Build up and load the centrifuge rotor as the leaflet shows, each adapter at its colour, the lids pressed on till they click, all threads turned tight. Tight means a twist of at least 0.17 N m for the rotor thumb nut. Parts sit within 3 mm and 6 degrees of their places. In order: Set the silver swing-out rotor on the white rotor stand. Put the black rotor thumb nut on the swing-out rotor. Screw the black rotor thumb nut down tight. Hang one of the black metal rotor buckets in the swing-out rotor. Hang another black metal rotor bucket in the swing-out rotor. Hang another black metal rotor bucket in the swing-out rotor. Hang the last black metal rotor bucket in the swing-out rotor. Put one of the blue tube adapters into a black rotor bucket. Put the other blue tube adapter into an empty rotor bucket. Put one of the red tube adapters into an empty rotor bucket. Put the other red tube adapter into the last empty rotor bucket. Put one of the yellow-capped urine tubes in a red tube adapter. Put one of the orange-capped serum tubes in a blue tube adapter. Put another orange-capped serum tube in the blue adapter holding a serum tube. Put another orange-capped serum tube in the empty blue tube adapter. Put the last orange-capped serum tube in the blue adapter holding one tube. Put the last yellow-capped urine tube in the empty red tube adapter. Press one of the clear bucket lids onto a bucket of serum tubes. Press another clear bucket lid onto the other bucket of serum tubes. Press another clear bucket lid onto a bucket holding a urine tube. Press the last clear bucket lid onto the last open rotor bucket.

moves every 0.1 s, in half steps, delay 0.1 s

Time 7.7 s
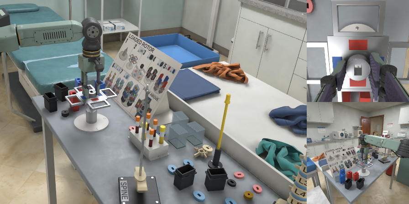C529 R461658554500600500415500447034e378606519

R499504503500500500500
hold
hold
R500504500
R502512499500498500500
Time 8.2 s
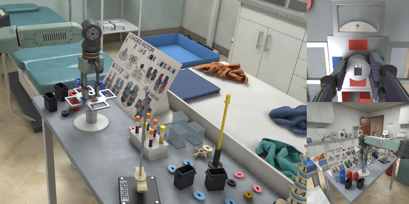C529 R460659555500600500415500447034e378607519

R502520499
R500526500
R500536500
R500542500
R500536500
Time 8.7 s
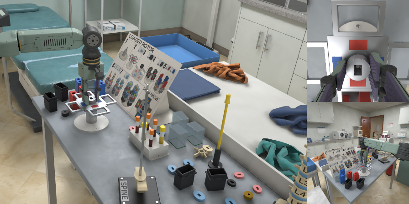C529 R460666555500600500416500446034e377610520

R500524500
R500510500
hold
hold
R500500500502500499512
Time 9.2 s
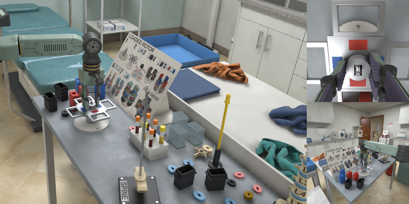C529 R460671555500600500416500446034e377613520

hold
hold
hold
hold
hold
R500494500
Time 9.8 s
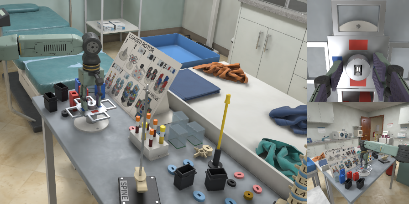C529 R460671555500600501416501446046e377612520

R500482500
R496468501500494500500
R493458503500484500500
R483456507498474501500
R470466512498468501500
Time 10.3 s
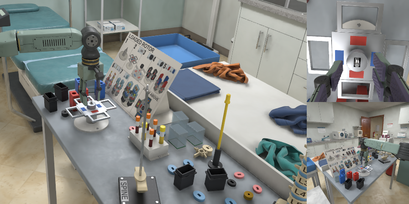C529 R459664555500600501420501440046e377610519

R460480514500464500500
R455490516500462500500
R455496516500462500500
R454502519500462500500
R454506519500462500500
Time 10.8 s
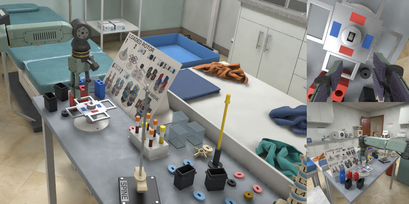C529 R449660559500600500443500418046e371606516

R455506516500464500500
R457508515500464500500
R457512515500464500500
R455516518500462500500
R457520517500462500500
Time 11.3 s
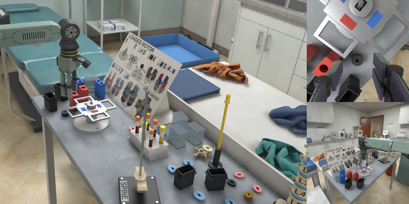C529 R438663563500600500472500404046e363606513

R467522513500466500500
R481522507500476500500
R491516504500486500500
hold
R500500500500498500500
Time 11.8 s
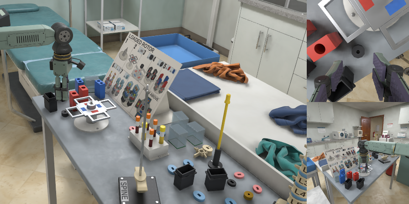C529 R432667566500600500495500400046e359607512

hold
hold
R500508500500500500495
R500520500
R502538499
R502552499
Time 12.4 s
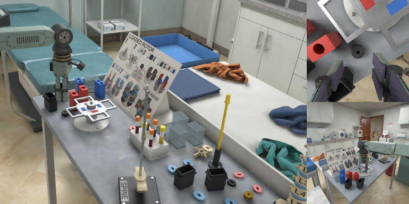C529 R432669566500600500495500400042e359608512

R501560497
R501562497
R502556499
R502548499500500500496
R500538500
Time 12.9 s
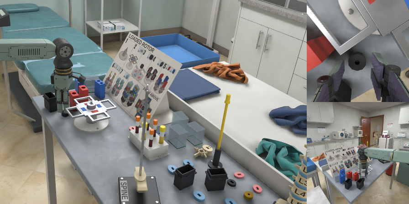C529 R432683566500600500495500400041e358615513

R500526500
hold
R500504500
hold
R500500500500500500480
hold
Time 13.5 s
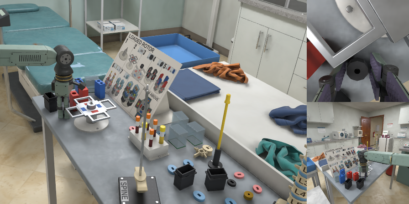C529 R432689565500600500495500400037e359618514

hold
hold
hold
hold
hold
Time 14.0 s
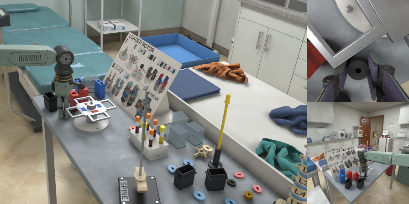C529 R432689565500600500495500400029e359618514

hold
hold
hold
R498486501
R498468501500498500500
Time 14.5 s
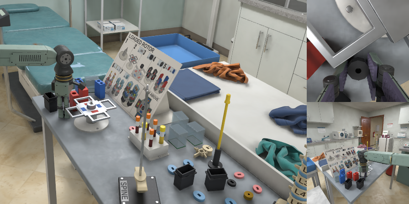C529 R432689565500600500495500400029e359618514

R500438500500492500500
R506416498500484500500
R515396494500478500500
R528392489500476500500
R549402483500474500500
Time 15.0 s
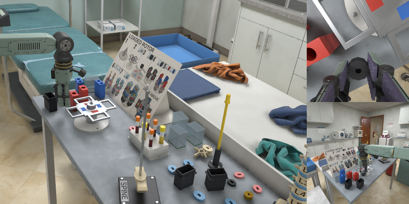C529 R433673565500600500505500400029e359609512

R568424475498474501500
R575456472498478501500
R571484474500482500500
R571502474500482500500
R575512472500480500500
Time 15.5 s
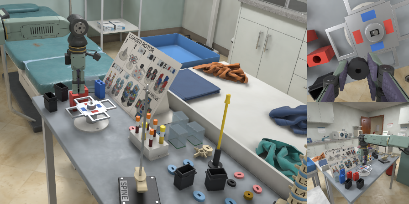C529 R449657559500600500525500403029e370600514

R556520478500484500500
R530522488502490499500
R511516496
R502506499499498498500
hold
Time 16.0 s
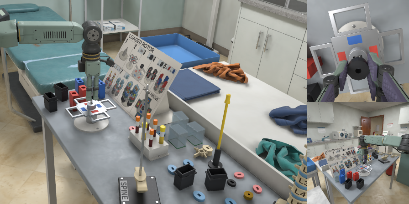C529 R460661555500600500536501407029e378600517

hold
R501506502
R503512501
R503516501
R500516500
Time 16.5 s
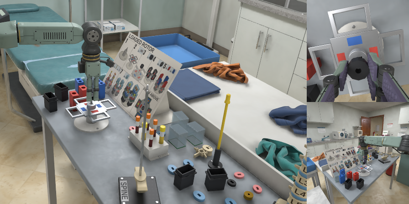C529 R460662555500600500536500407029e378601517

R500516500
R500512500
R500508500
hold
hold
R500502500500546500500
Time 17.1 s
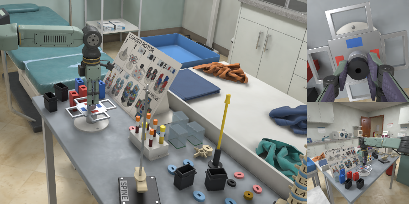C529 R461665555500600500536500407029e378602518

R500502500500592500500
R500502500500616500500
R500502500500616500500
R500502500500618500500
R498502501502620499500
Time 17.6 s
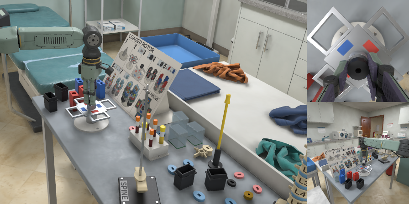C529 R461665555500600500468500405029e378606519

R498502501502618499500
R498502501500620500500
R498502501500616500500
R498502501500618500500
R498502501500616500500
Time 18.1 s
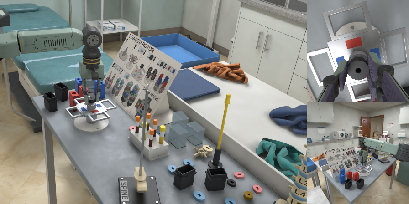C529 R461665555500600500402500479029e378612520

R498502501500614500500
R499502503500614500500
R499502503502608499500
R499502503502572499500
hold
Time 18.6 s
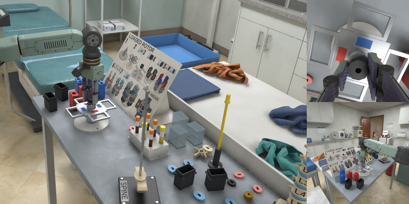C529 R461665555500600500430500572029e378616521

R499502503500506500500
hold
hold
R500500500500500500500
hold
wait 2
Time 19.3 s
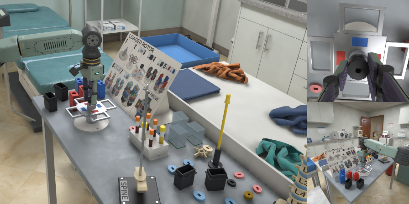C529 R461665555500600500441500580029e378616521

R499502503500496500510
R499502503500486500500
R499502503500450500500
R500500500500412500500
R500500500500392500500
R500500500500386500500
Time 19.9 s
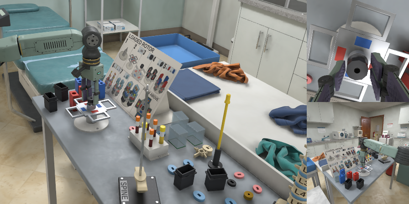C529 R460665555500600500418500558039e377615521

R500500500500386500500
R500500500500386500500
R500500500500386500500
R500500500500384500500
R500500500500384500500
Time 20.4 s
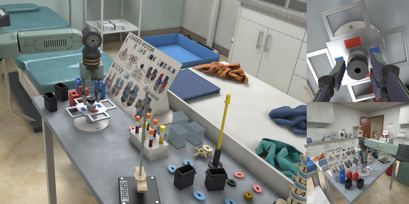C529 R460665555500600500407500462039e377611520

R500500500500386500500
R500500500500386500500
R500500500500384500500
R500500500500386500500
R500498500502388499500
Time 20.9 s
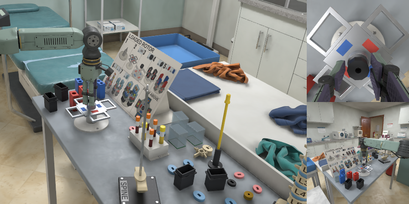C529 R460666555500600500484500401039e378606519

R500500500502386499500
R500500500500386500500
R500500500500384500500e501492497
R500500500500384500500e498504501
R500500500499384498500
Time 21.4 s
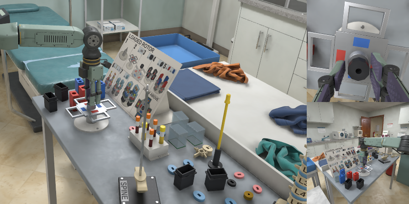C529 R460665555500600500574500433039e379601517

R500500500500386500500e500500500
R500500500500384500500e500500500
R502500499500386500500
R500500500500388500500e500500500
R500498500500386500500e499508503
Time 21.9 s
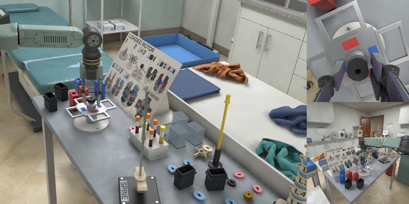C529 R461666555500600500596500527039e379601517

R500502500500386500500
R500500500500386500500
R500500500500384500500
R500500500500394500485
R500500500500434500500
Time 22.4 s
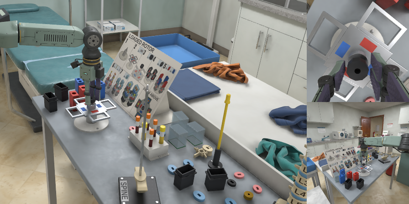C529 R461665555500600500529500596039e379598516

R500498500500482500500
R500500500500542500500e494518507
R498500501500588500500
R499500503500612500500
R499500503500618500492
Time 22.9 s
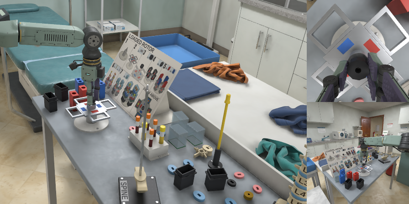C529 R461665555500600500528500596029e379599517

R499500503500616500504
R499500503500618500500
R499500503500618500500
R499500503500614500500
R501500504500616500500
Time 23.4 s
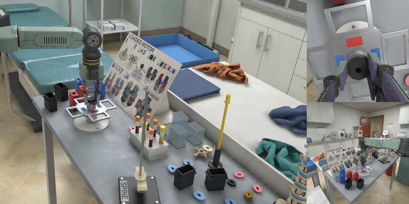C529 R460666555500600500596500527028e378605518

R501500504500616500500
R501500504500620500500
R501500502500616500500
R501500502500616500500
R501500502500618500500
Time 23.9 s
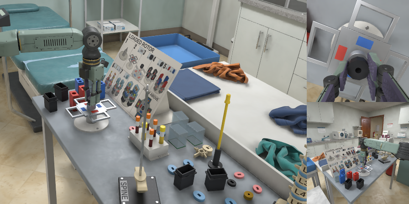C529 R460666555500600500574500433028e377610520

R503500501500616500500
R503500501500614500500
R503500501500614500500
R502500499500618500500
R500500500500616500500
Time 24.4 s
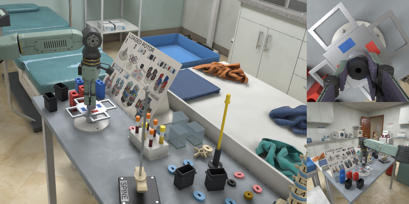C529 R460666555500600500482500402028e378614521

R500500500500614500500
R500500500500614500500e501520504
R500500500500618500500
R500500500500614500500
R499500498500614500500
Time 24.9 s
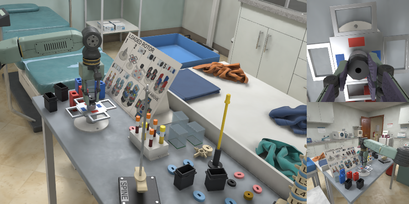C529 R461666555500600500406500465028e378618521

R499500498500614500500
R500500500500616500500
R498500501500616500500
R498500501500610500500
R498500501501570502500
